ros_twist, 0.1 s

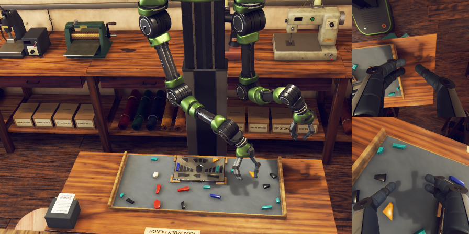R 530 221 941, 63 11 -77, 37 -91 17, 60, tips 0 -40 146, 12 38 146, -12 38 146. L 380 466 1058, 0 0 -100, 22 98 0, 19, tips 0 19 146, 12 -17 147, -12 -18 147. Base. Camera 1913 122 2356, -78 -12 -61, -10 99 -7

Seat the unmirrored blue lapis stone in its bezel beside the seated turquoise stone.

right_twist: {linear: {x: 0.132, y: -0.238, z: 0.006}, angular: {x: 0.18, y: 0.16, z: -1.09}}
right_gripper: {position: 0.061}
right_thumb: {thumb_x: 0.000, thumb_y: 0.000, thumb_z: 0.000}
right_index: {index_x: 0.000, index_y: 0.000, index_z: 0.000}
right_middle: {middle_x: 0.000, middle_y: 0.000, middle_z: 0.000}
left_twist: {linear: {x: 0.000, y: 0.000, z: 0.000}, angular: {x: 0.00, y: 0.00, z: 0.00}}
left_gripper: {position: 0.019}
left_thumb: {thumb_x: 0.000, thumb_y: 0.000, thumb_z: 0.000}
left_index: {index_x: 0.000, index_y: 0.000, index_z: 0.000}
left_middle: {middle_x: 0.000, middle_y: 0.000, middle_z: 0.000}
cmd_vel: {linear: {x: 0.000, y: 0.000}, angular: {z: 0.00}}
